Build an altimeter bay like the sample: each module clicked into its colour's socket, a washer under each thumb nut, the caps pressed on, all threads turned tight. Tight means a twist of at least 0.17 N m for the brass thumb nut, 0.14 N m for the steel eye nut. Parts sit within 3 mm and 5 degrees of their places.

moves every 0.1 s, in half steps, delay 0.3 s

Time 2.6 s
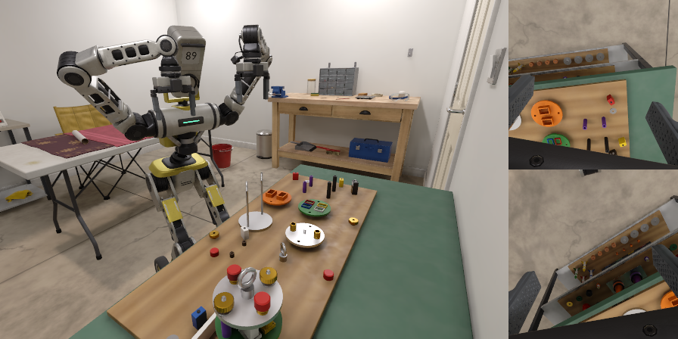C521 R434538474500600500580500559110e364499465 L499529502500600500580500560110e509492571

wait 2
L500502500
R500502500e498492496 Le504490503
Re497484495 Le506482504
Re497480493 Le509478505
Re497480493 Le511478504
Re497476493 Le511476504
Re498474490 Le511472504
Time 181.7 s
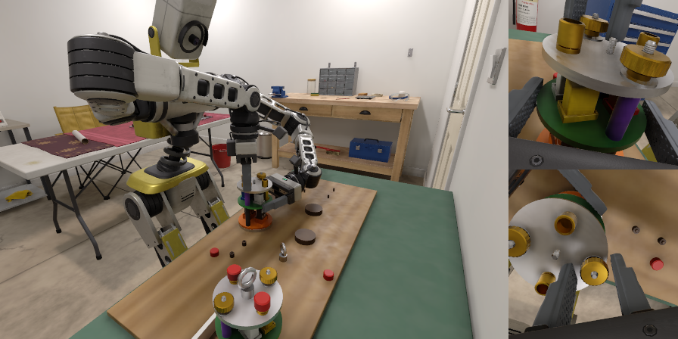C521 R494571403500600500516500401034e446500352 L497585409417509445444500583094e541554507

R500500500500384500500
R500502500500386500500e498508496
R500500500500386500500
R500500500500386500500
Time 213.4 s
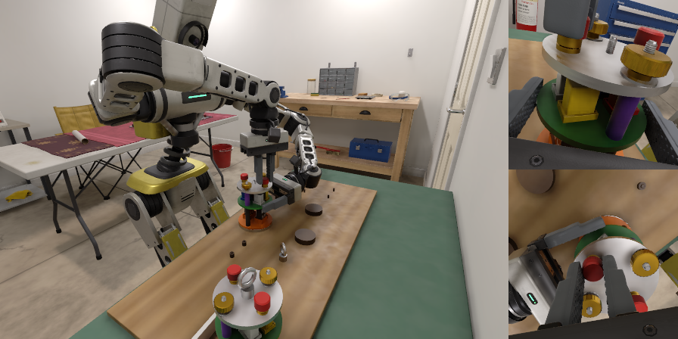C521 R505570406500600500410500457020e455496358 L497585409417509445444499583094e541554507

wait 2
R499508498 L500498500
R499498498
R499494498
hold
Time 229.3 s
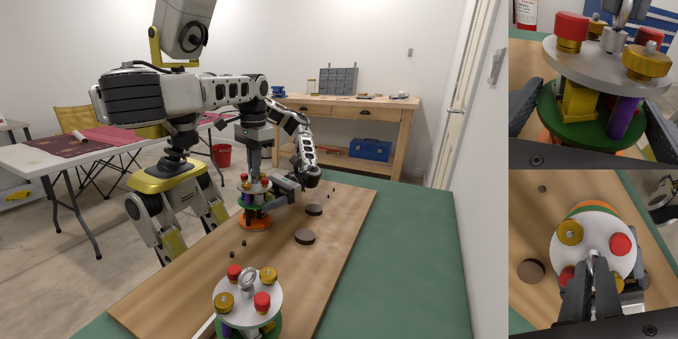C521 R499566411500600500444500583006e454510354 L497585409417509445444499583094e541554507

R500500500500620500500e499486503
R500500500500620500500
R500500500500620500500
R500500500500622500500
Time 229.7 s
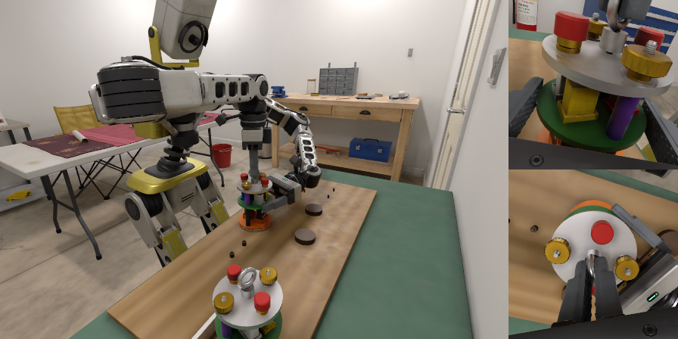C521 R499566411500600500528500596006e454507354 L497585409417509445444499583094e541554507

R500500500500622500500e499484503
R500500500500620500500
R500500500500620500500
R500500500500620500500
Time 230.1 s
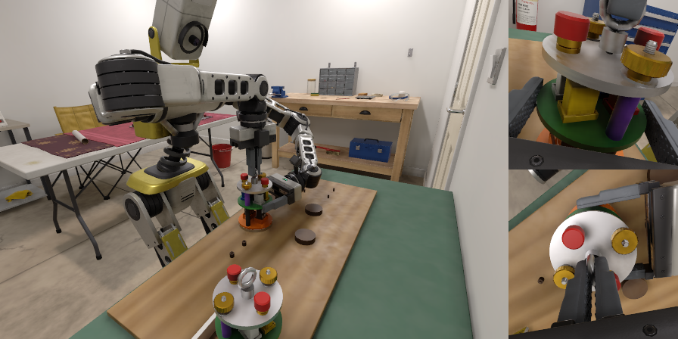C521 R499566411500600500587500549006e454506355 L497585409417509445444499583094e541554507

R500500500500620500500e501484506
R500500500500622500500
R500500500500622500500
R500500500500620500500
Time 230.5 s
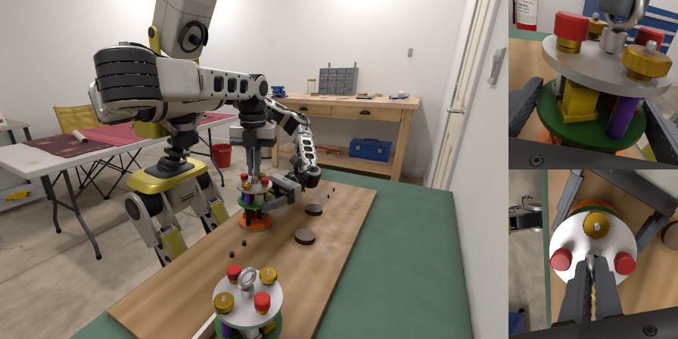C521 R499566411500600500593500464006e453503355 L497585409417509445444499583094e541554507

R500500500500620500500e498480505
R500500500500622500500
R500500500500622500500
R500500500500620500500
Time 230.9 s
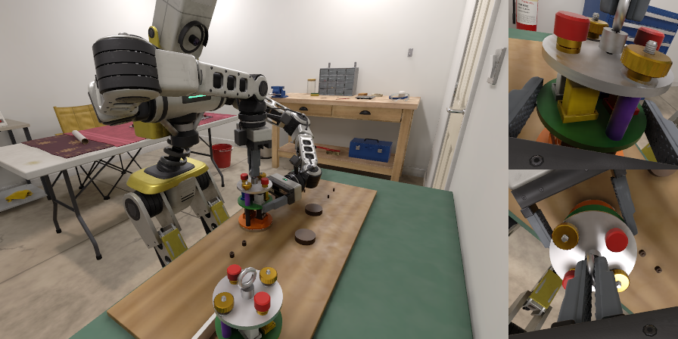C521 R499566411500600500532500405006e453500356 L497585409417509445444499583094e541554507

R500500500500620500500e500478509
R500500500500620500500
R500500500500620500500
R500500500500620500500
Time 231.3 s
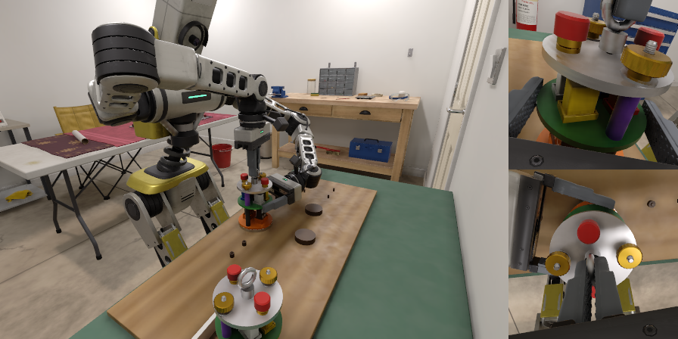C521 R499566411500600500438500422006e453495357 L497585409417509445444499583094e541554507

R500500500500622500500e499474512
R500500500500614500500
R500500500500572500500
hold
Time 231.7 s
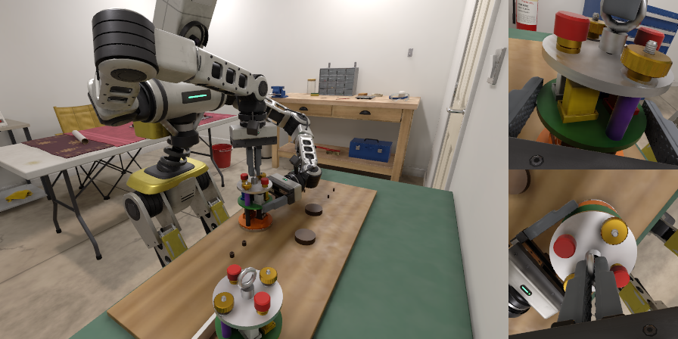C521 R499566411500600500401500487006e453492359 L497585409417509445444499583094e541554507

R500500500500504500500
hold
R500500500500500500538
hold
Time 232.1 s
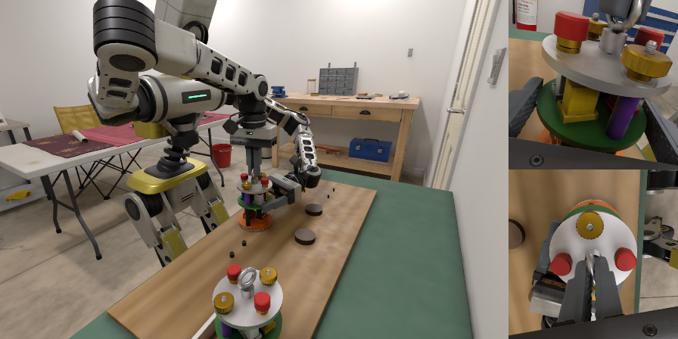C521 R499566411500600500409500540006e452488360 L497585409417509445444499583094e541554507

hold
hold
R500500500500492500500
R500500500500450500500
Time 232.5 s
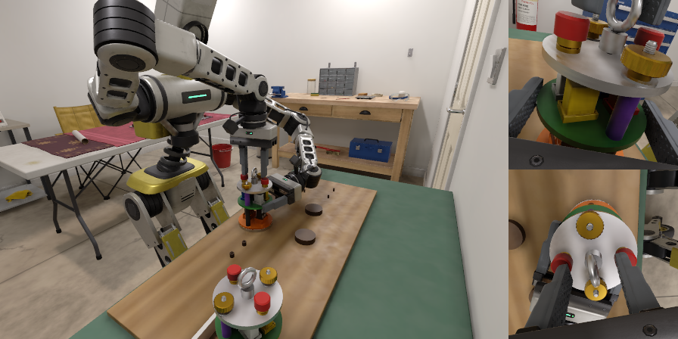C521 R499566411500600500409500541044e452488360 L497585409417509445444499583094e541554507

R500500500500406500500
R498500501500384500500
R498500501500380500500
R500498500500380500500e501516493
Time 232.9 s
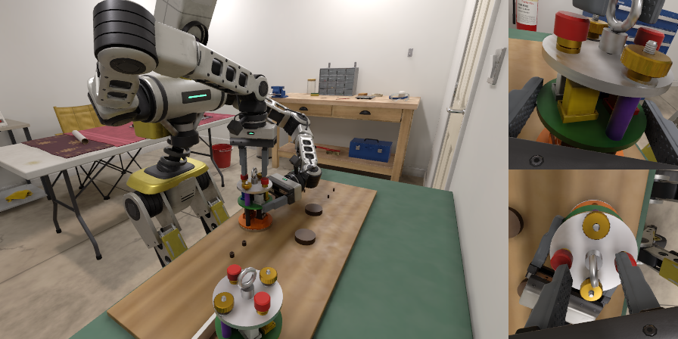C521 R499566411500600500402500517044e453489360 L497585409417509445444499583094e541554507

R500500500500380500500
R500500500500378500500
R500500500500378500500
R500500500500380500500
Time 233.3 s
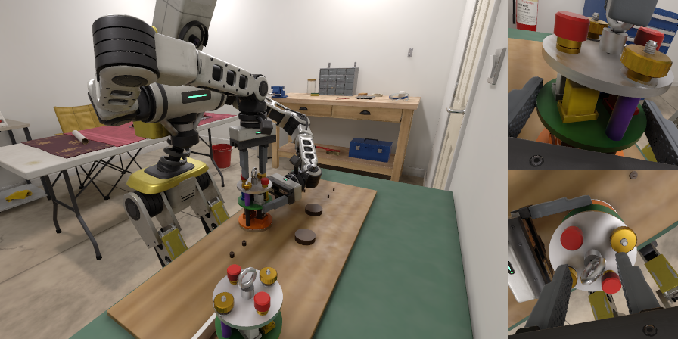C521 R499566411500600500424500436044e453494358 L497585409417509445444499583094e541554507

R500500500500380500500e501512497
R498500501500380500500
R500498500500378500500
R500500500500378500500
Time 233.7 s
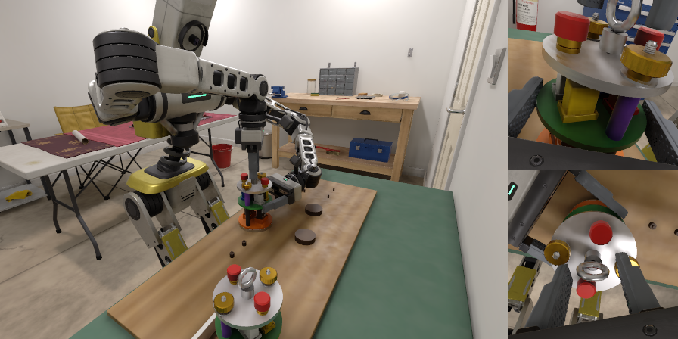C521 R499567411500600500513500401044e453499356 L497585409417509445444499583094e541554507

R500500500500380500500e501512497
R500500500500380500500
R500500500500378500500
R500500500500378500500
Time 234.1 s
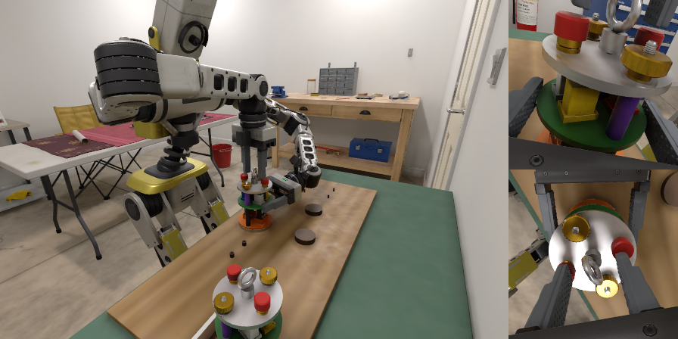C521 R499566411500600500579500438044e453502355 L497585409417509445444499583094e541554507

R500500500500380500500e502510499
R498500501500380500500
R500500500500380500500
R500500500500378500500
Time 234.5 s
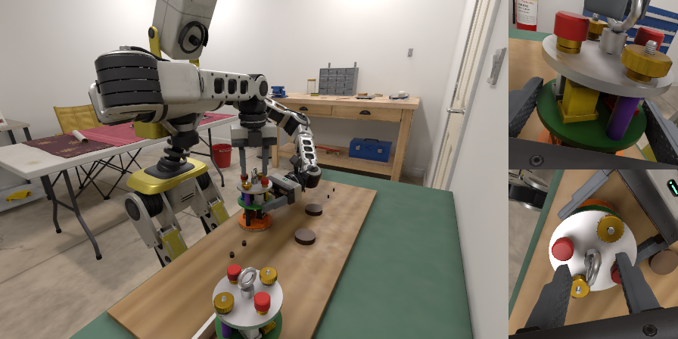C521 R499566411500600500598500522044e453505355 L497585409417509445444499583094e541554507

R501500502500378500500e503506501
R500500500500380500500
R500500500500380500500
R500500500500380500500
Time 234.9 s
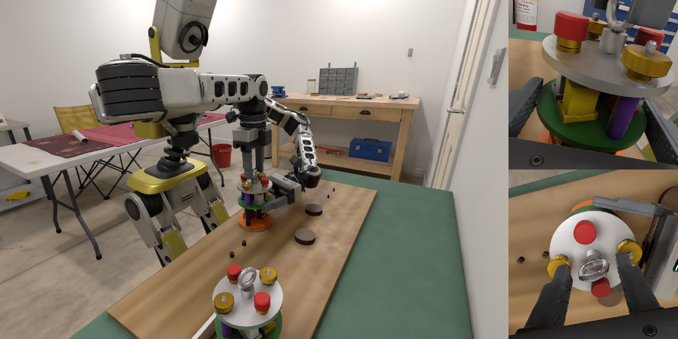C521 R499566411500600500544500590044e454508354 L497585409417509445444499583094e541554507

R500500500500386500500
R498500501498428501500
R498500501500472500500
hold
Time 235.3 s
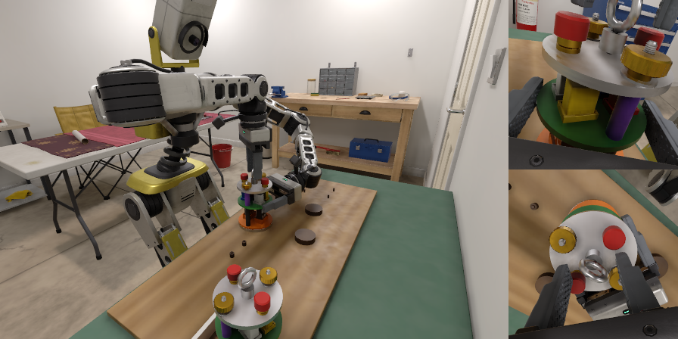C521 R499566411500600500460500592044e454510354 L497585409417509445444499583094e541554507

R500500500
R500500500500502500460
R500500500500502500460
R500500500500500500471
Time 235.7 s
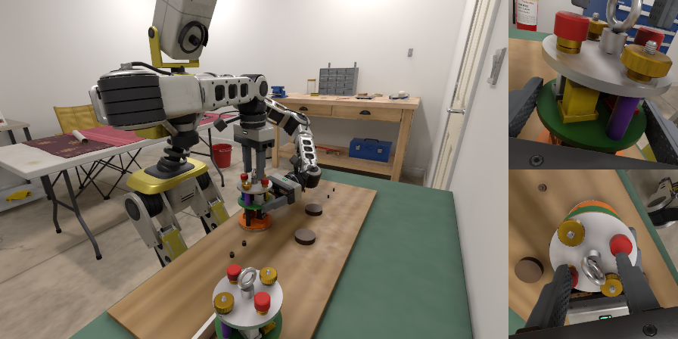C521 R499566411500600500440500580044e454511354 L497585409417509445444499583094e541554507

hold
R501500502499508498500e502488504
R501500502497550499500
R500500500500594500500
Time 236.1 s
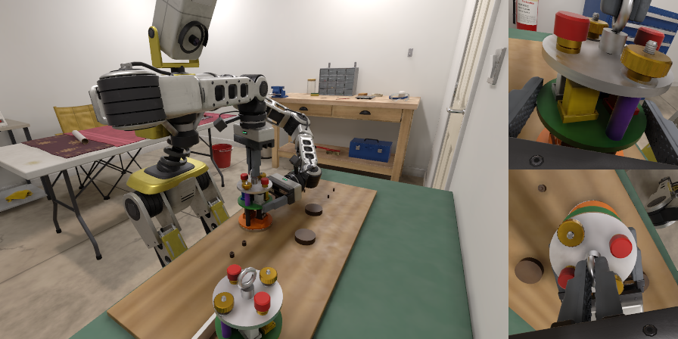C521 R498566411500600500441500580006e454511354 L497585409417509445444499583094e541554507

R502500499500616500500
R500500500500620500500
R500500500500622500500e499486503
R500500500500622500500
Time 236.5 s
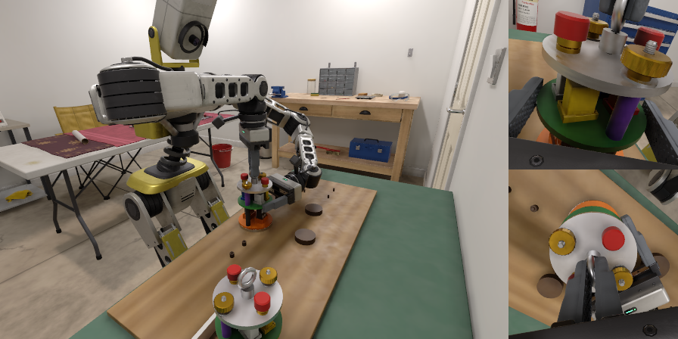C521 R499566411500600500482500598006e454509354 L497585409417509445444499583094e541554507

R502500499500622500500
R502500499500622500500
R500500500500622500500
R499500498500620500500e500484504
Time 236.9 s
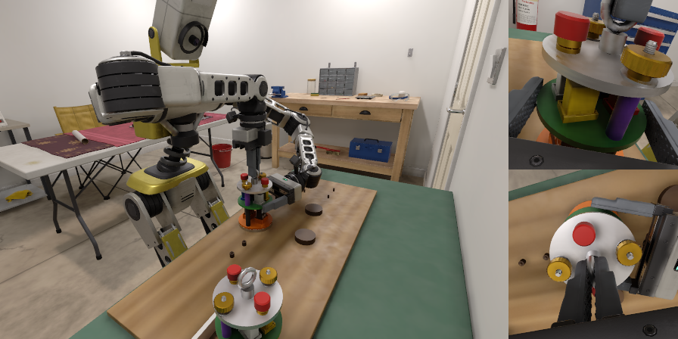C521 R499566411500600500565500576006e454507354 L497585409417509445444499583094e541554507

R499500498500620500500
R499500498500622500500
R499500498500622500500
R499500498500622500500e497482504
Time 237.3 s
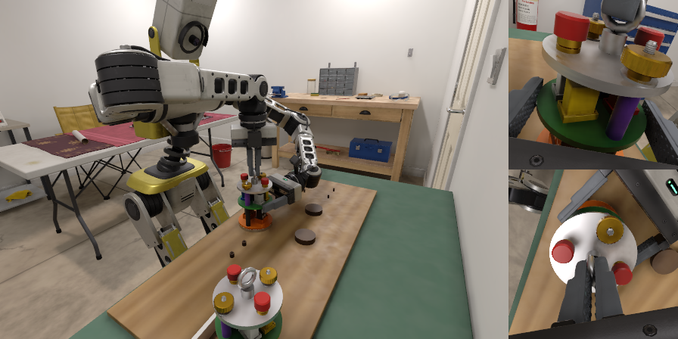C521 R499566411500600500599500487006e453504355 L497585409417509445444499583094e541554507

R500500500500622500500
R500500500498620501500
R500500500500620500500
R497500499500622500500e498480505
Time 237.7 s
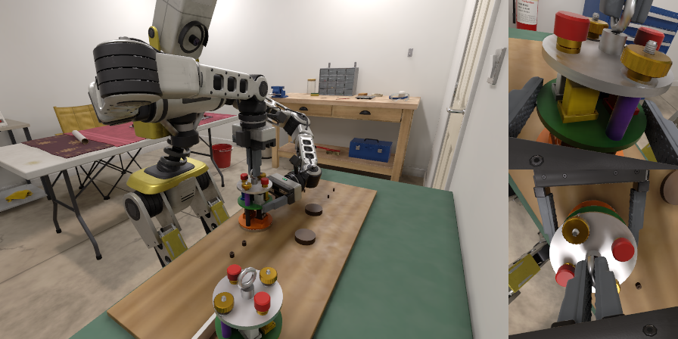C521 R499566411500600500561500421006e453502355 L497585409417509445444499583094e541554507

R498500501500622500500
R498500501500620500500
R498500501500620500500
R500500500500622500500e500478509
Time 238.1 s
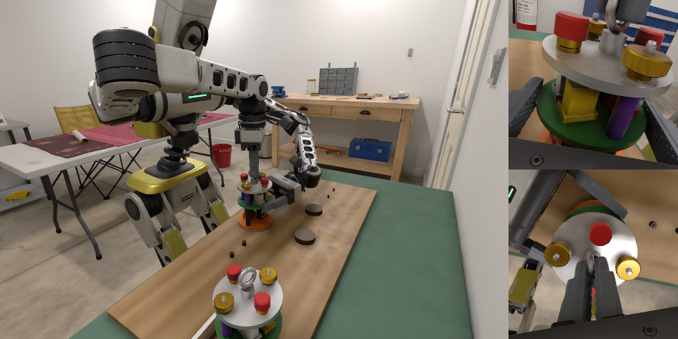C521 R499567411500600500466500406006e453497357 L497585409417509445444500583094e541554507

R500500500500622500500
R500500500500622500500
R500500500500622500500
R501500502500612500500e499476512
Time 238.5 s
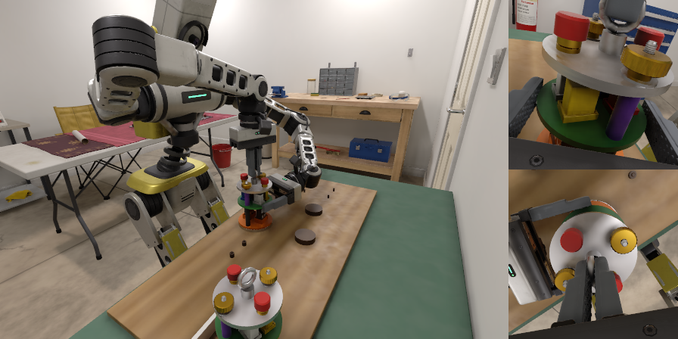C521 R499567411500600500410500456006e453494358 L497585409417509445444500583094e541554507

R501500502500572500500
hold
hold
hold
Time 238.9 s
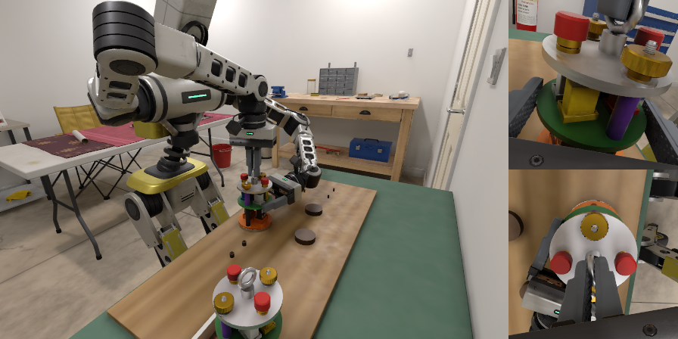C521 R499567411500600500408500539006e452489360 L497585409417509445444500583094e541554507

R500500500500500500538
hold
hold
hold
hold
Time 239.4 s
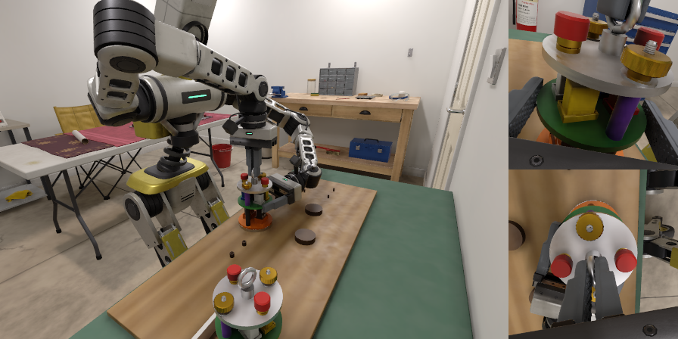C521 R499567411500600500409500541020e453489360 L497585409417509445444499583094e541554507

hold
R500500500500474500500
R500500500500426500500
R500500500500392500500
R500500500500382500500
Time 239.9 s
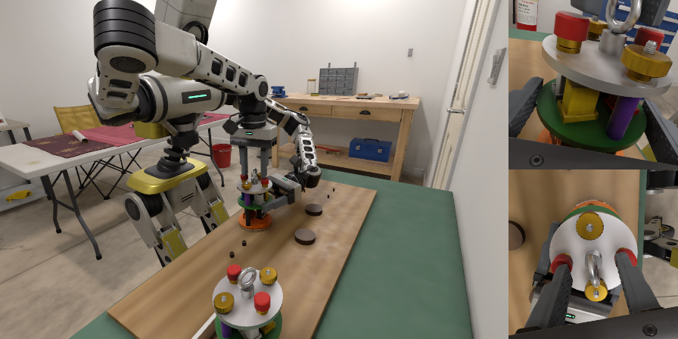C521 R499567411500600500409500541044e453489360 L497585409417509445444499583094e541554507

R500500500500380500500
R498500501500378500500e501518493
R500500500500378500500
R500500500500380500500
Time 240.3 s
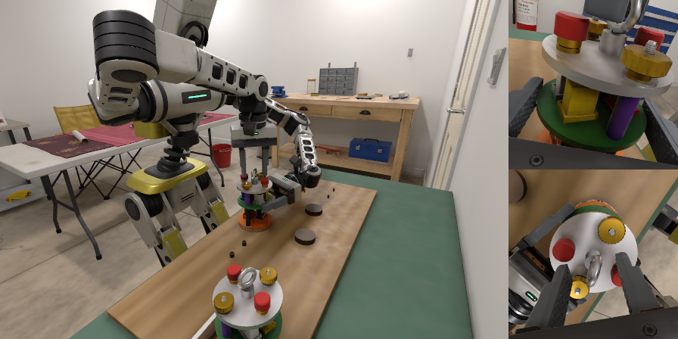C521 R499567411500600500403500475044e453493358 L497585409417509445444499583094e541554507

R500500500500380500500e500514496
R500500500500378500500
R501500502500378500500
R500500500500380500500
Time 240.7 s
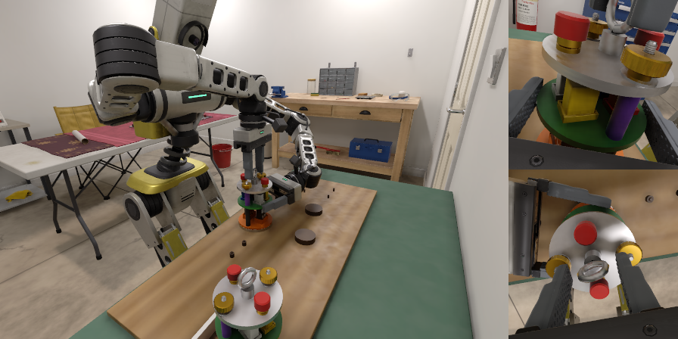C521 R499567411500600500458500409044e453497357 L497585409417509445444499583094e541554507

R500500500500380500500e500512496
R498500501500380500500
R498500501500378500500
R500500500500378500500
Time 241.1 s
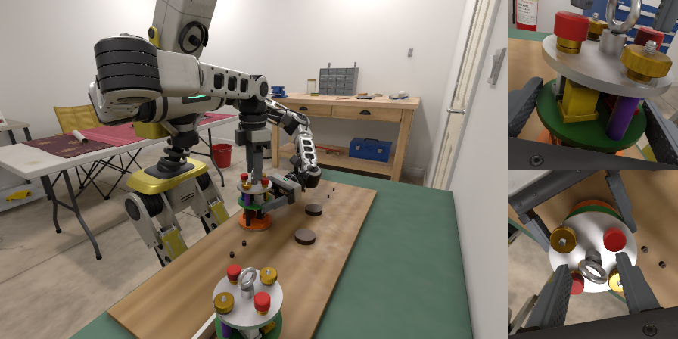C521 R499567411500600500544500410044e453501356 L497585409417509445444499583094e541554507

R500500500500380500500e502510499
R500500500500380500500
R500500500500378500500
R500500500500378500500
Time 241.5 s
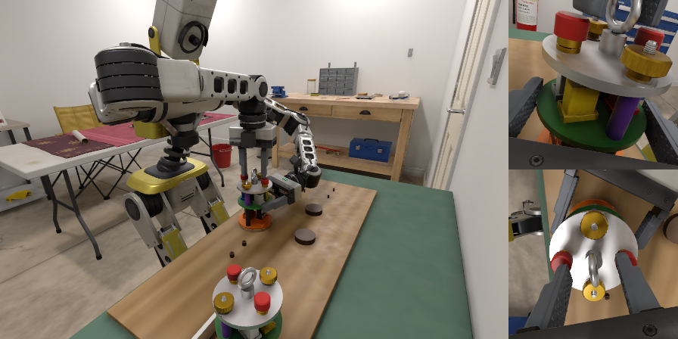C521 R499567411500600500597500478044e453504355 L497585409417509445444499583094e541554507

R500500500500380500500e503510501
R500500500500380500500
R500500500500380500500
R500500500500378500500e503508501
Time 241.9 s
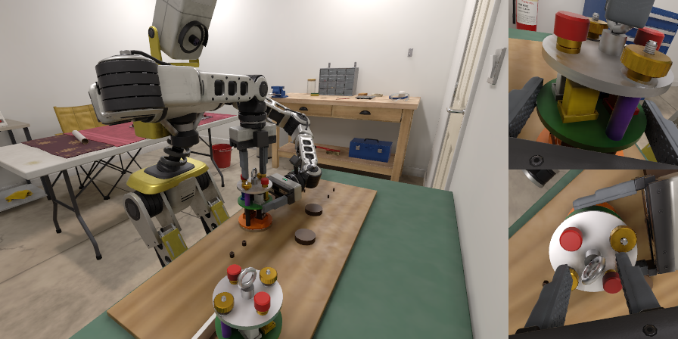C521 R499567411500600500572500570044e454507354 L497585409417509445444499583094e541554507

R500500500500378500500
R500500500500380500500
R498500501500406500500
R498500501498452501500
